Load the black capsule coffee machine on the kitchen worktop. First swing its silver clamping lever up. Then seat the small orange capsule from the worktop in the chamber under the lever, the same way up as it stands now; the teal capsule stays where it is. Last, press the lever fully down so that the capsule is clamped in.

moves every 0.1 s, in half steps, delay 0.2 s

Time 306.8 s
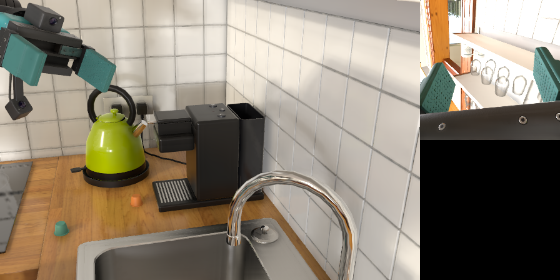C522 R462531377574529440553528580094e364494384

hold
R498504513508498498500
R497510533520498494500
R494518562535496493500
R494528589550494492500
R491532604562496493500
R489536618570498495460
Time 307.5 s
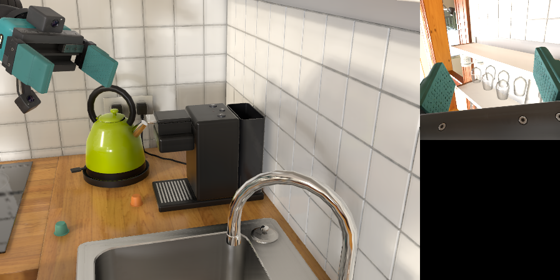C522 R460534389578539451552505585094e363494384

R488538624570500500460
R489538625567502503460
R490540624565504507460
R490538624562506511461
R490538624560506512500
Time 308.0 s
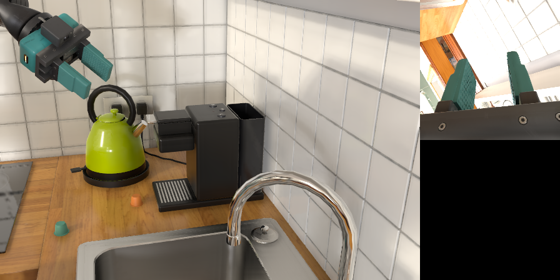C522 R457544422577561481553455571019e363495389

R489538625558508513500
R489538623555510514500
R491538622553510515500
R494538623553512515500
R495536620553514515500
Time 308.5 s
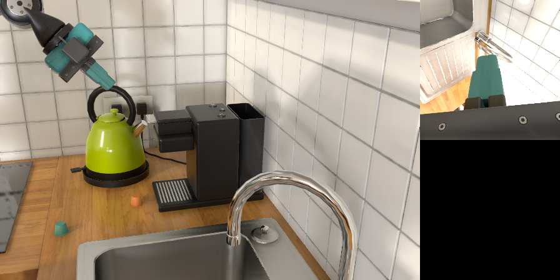C522 R454555456568573511566433535000e369498398

R496538622554514517500
R497538623553516520500
R499540624554518522500
R502540621554518522500
R504540617555518523500
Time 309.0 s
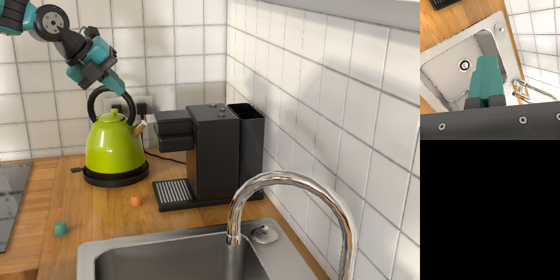C522 R453565489559572536579440492000e377506413

R509540613555520523500
R515540598551518521500
R517536581544516515500
R520528560537514510500
R519520540531510504500
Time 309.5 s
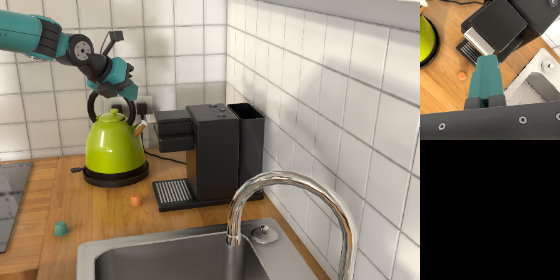C522 R455576517553561558584469455000e386521427

R515510519521506501500
R506504508
hold
hold
R499504498
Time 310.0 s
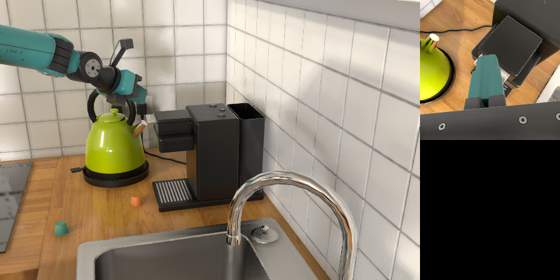C522 R458579523555553564582479447000e388525431

R496522497499502498500
R493546495498502496500
R490566494495504496500
R491578491495504494500
R492582493495504494500
R498574492495504494500
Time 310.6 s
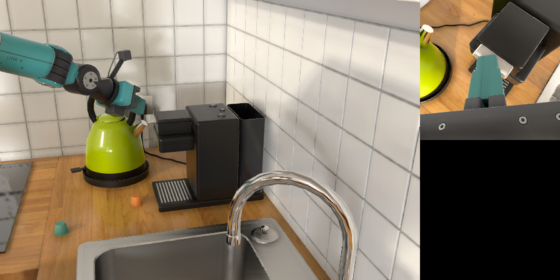C522 R456590522558553562580475446000e388529434

R511556499
R530526505
R530502505
R518486504
R507468501
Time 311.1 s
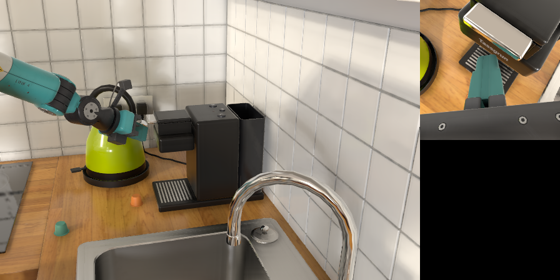C522 R459604521561553559578471445000e391537438

R503456501
R503432501501500497500
R503434501
R507430501
R513432502503502501500
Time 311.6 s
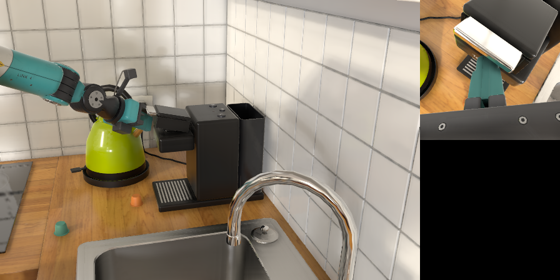C522 R461592522561553559578470445000e390532435

R521434505506502499500
R529436508508502498500
R539440509508504498500
R546448510510504497500
R553454511512504496500
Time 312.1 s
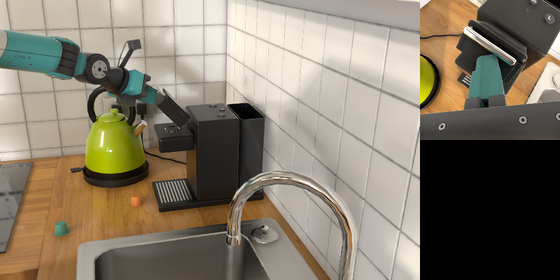C522 R467576523562550560577472443000e391530433

R557462513512504498500
R557470515514502497500
R557478513513502495500
R546486510512504496500
R531492507508502498500
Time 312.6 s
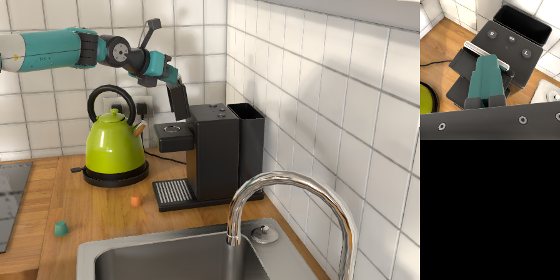C522 R481565527565542563575477438000e400543436

R515496503
R505500502502500499500
hold
R500500500
R498498496
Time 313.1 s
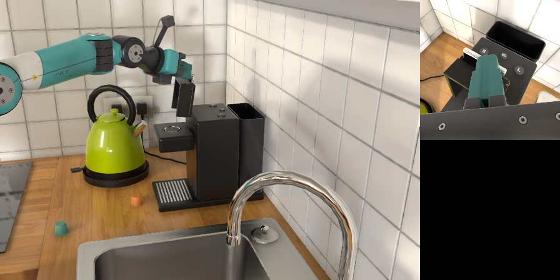C522 R487564528567538564574479436000e403550437

R483498484499500503500
R463500467496496505500
R440508450490494507500
R428524440488492511540
R426550453485488515540
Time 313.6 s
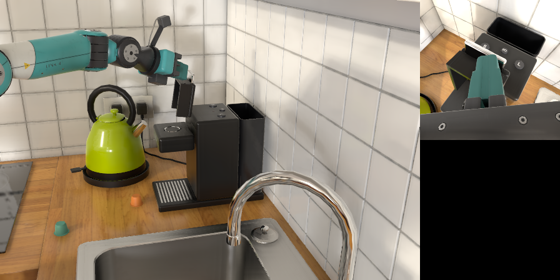C522 R482564523565540565575480437000e397533430

R437580470483488515540
R448600486484488513522
R455606496484486513500
R462608504484488513500
R462608504485488510500
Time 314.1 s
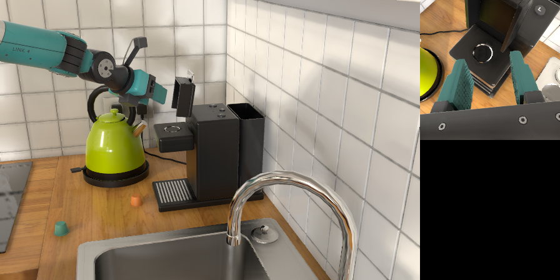C522 R464582514553556564583481448045e393525426

R462604504488488508500
R465600502490490507500
R466598504491492505500
R466594504495494503500
R470588502500496500500
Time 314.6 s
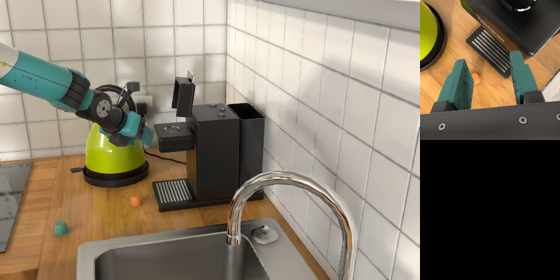C522 R454613515541568562590482460045e396534433

R472582503504496498500
R477564503504498498500
R485542501504500498500
R491520500504500498500
R497508499
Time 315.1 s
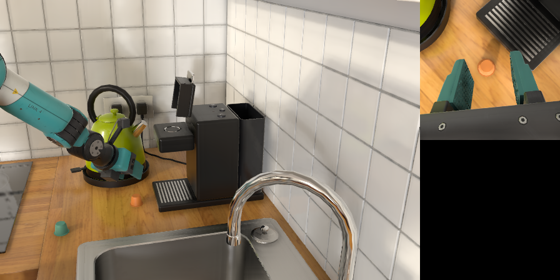C522 R447632516540566564591482462045e396544439

hold
hold
R504514507
R505532513
R507546517498498501500
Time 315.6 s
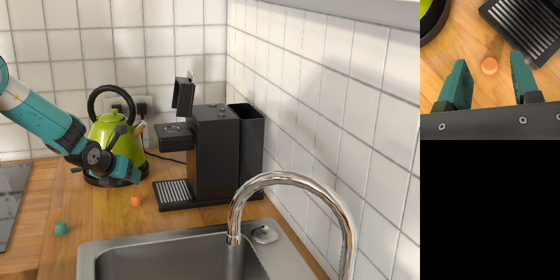C522 R447634516540565565591482462045e397545439

R507546519
R508546516
R506538512
R507528510
R504520507
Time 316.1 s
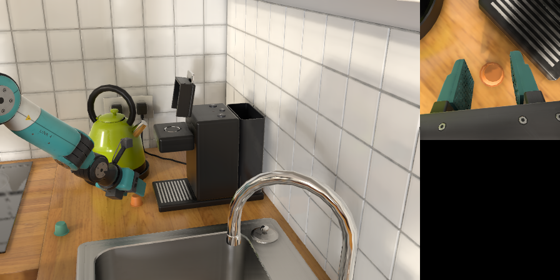C522 R449646521539566564591482463045e399558443

R501510502
hold
R500500500
R500500500501500502481
hold
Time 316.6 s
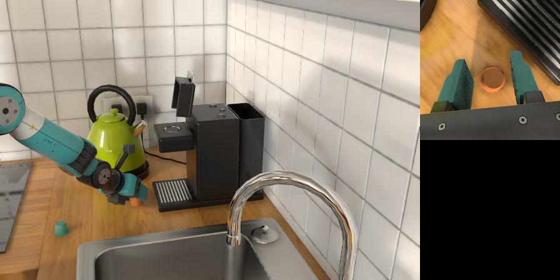C522 R450649522539566564591482463045e399561444

hold
hold
R500502500500500500496
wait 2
R500498500
R500484500e498484501
R500466500e498466501
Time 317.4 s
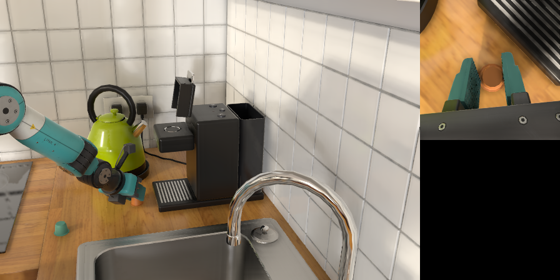C522 R450649522539566565591483463028e400561443

R500450500e498452501
R500450500e498450501
R500452500e498452501
R500460500e498460501
R500472500e499472503
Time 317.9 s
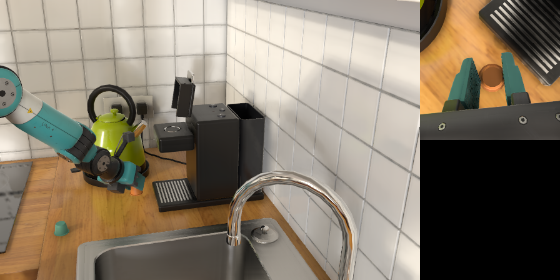C522 R450638522539566565591483463028e399549443

hold
hold
hold
hold
hold
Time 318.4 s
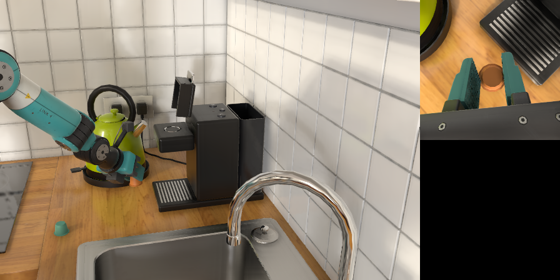C522 R450634522539566565591483463028e400545444

R500480496500504500500
R500458491500506500500
R502432486499510498500
R504418482499514498500
R502408481500514500500
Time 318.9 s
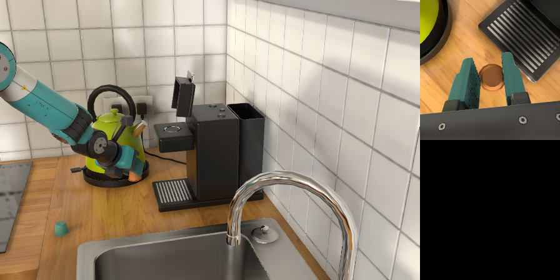C522 R450625520542566563589483458028e398538442

R503404480500514500500
R510404484496514497500
R520410490495512496500
R537422506498510496500
R552440518500508500500
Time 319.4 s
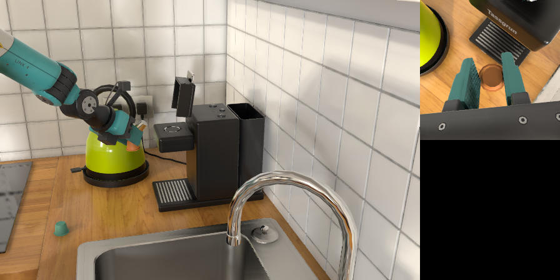C522 R452600515551566556583480448028e391520437

R560466529501508502500
R558482533504506503500
R548494531503504501500
R533498521
R517500511
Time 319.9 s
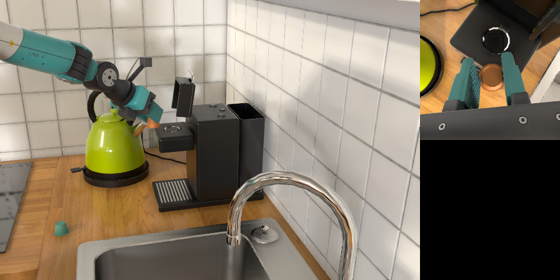C522 R467591523553566553580482443028e396528439

hold
hold
R499498498501500502500
hold
R500500500
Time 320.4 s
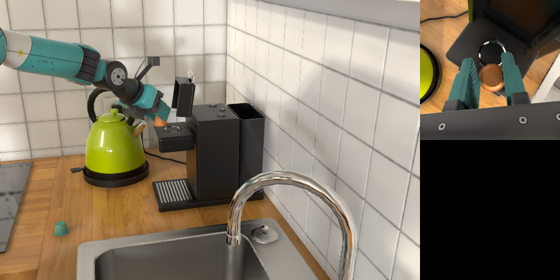C522 R469591524553566553580482443028e398531439

hold
R501500502
R510504511
R521508523
R529514530
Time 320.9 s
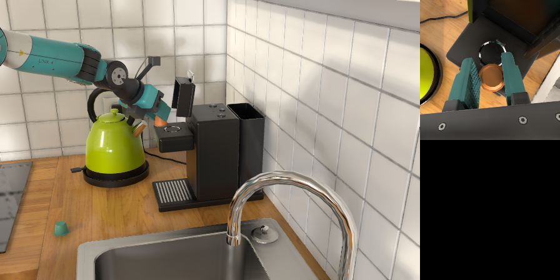C522 R470591525553566554580482443028e398533440

R528512528
R519516519
R508516507
R503512501
R501510502
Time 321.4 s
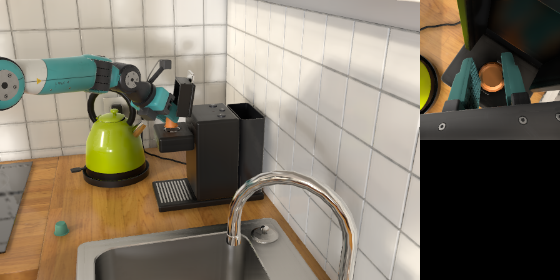C522 R475596531553566553580482443028e402550443

hold
hold
hold
R500502500500502500510
R500500500500502500507
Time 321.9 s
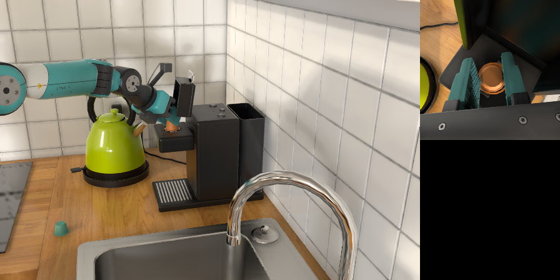C522 R476597531553566554580482443028e402551443

hold
hold
R495494494
R485484485
R476470476
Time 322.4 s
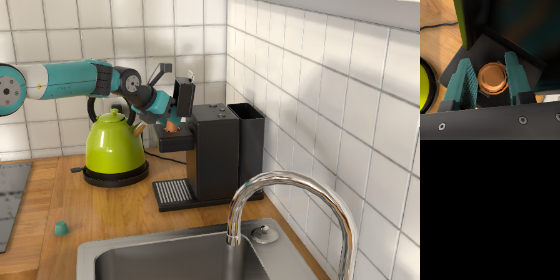C522 R475597531553566553579482442035e401550443

R469460471
R468458469
R472462472500500500500
R482478482
R492488493
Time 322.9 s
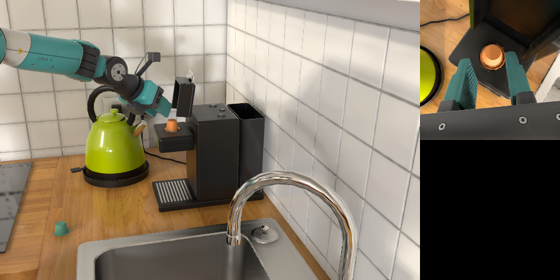C522 R467586523554565553579482442035e397528438

hold
hold
hold
R512482498504500495465
R525462496511500490500
R539442493515500485500
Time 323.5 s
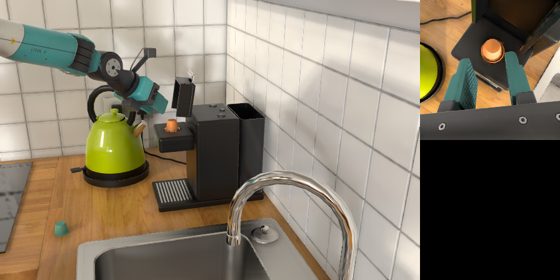C522 R467586522554565554579482442035e396526437

R548428493518502482500
R554418495521502480500
R555420498523500479500
R557432506521500480500
R557450518518502482500
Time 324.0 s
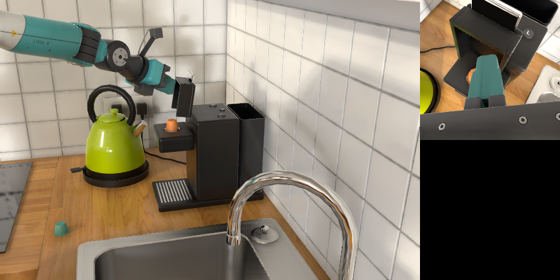C522 R481565521564544563576480438000e400523433

R552470531515502485500
R545490535511500490500
R527506526505500493500
R514514513504500495500
R504514507
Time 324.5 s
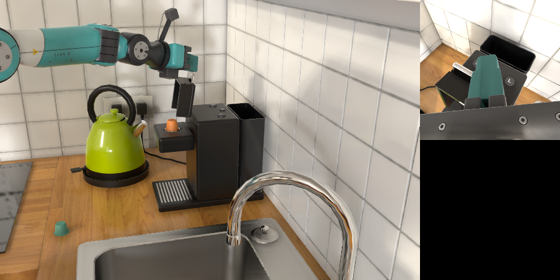C522 R493559528569529567573479435000e406542437

R500514500500500500500
R490506498496500505500
R480506497488500511500
R468508494480500517500
R456510494475500522500
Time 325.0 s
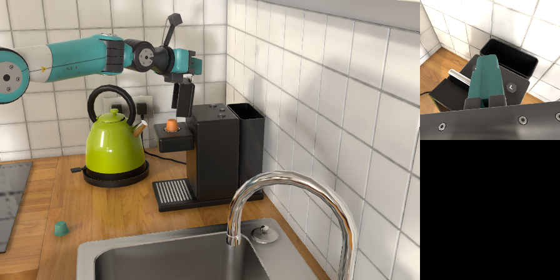C522 R493561529568530567573479435000e406542437

R448516491473498525500
R443524489471498526500
R440532488471498526500
R438540489473498525500
R440548488474498525500
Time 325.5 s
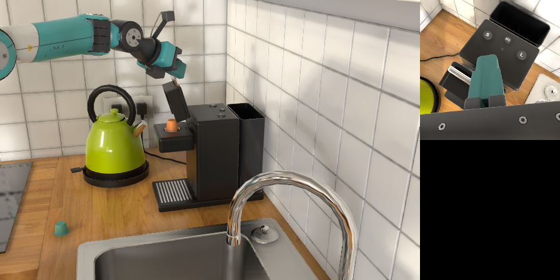C522 R480565526558559556578480441000e400533438

R447560489477498521500
R461560491481498516500
R472556494487500514500
R483548498491500509500
R490538498496500505500
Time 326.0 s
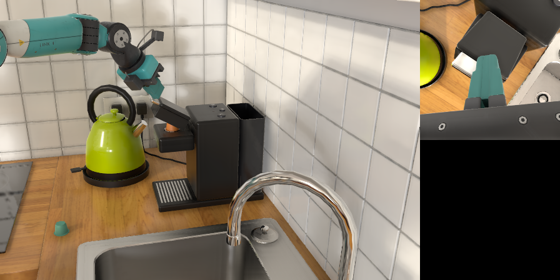C522 R466580523543580542583483446000e397534441

R495528498496500502500
R497524499
R497516499
R499510498501500502500
R500506500
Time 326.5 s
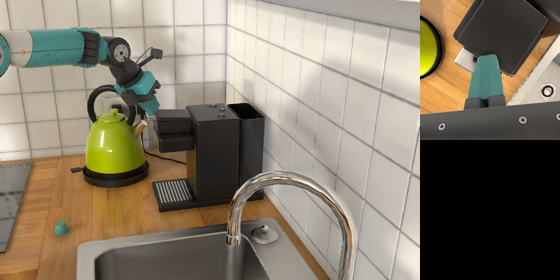C522 R464589523541583539583484447000e398536442

R502508499
R500512500
R500514500
R500516500
R500520500
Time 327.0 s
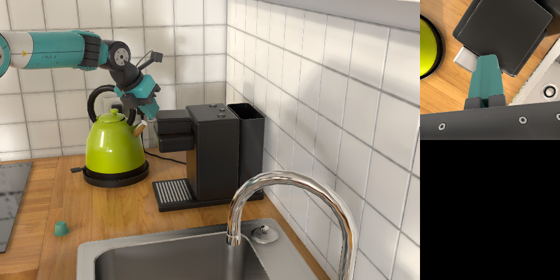C522 R464590523540582540583485447000e398536441

R503522501
R503526501
R503528501
R503532501
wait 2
R503528501
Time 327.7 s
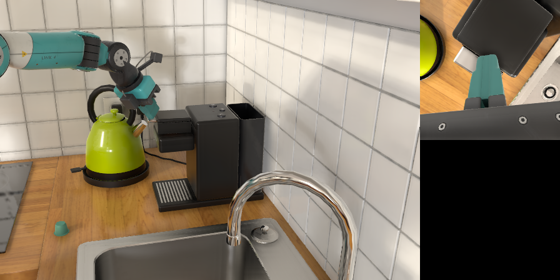C522 R464590523541582540583485447000e398536442

R503532501
R503534501
R503536501
R503538501
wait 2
R500516500
R495494496496500502540
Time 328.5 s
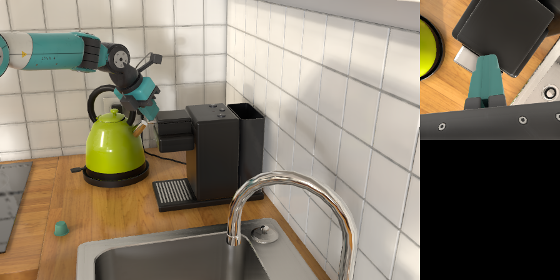C522 R464591523541582540583485447000e398536441

R483466484498500501540
R469440471500500500540
R460434462500500500540
R458446459500500500540
R464460465500500500529
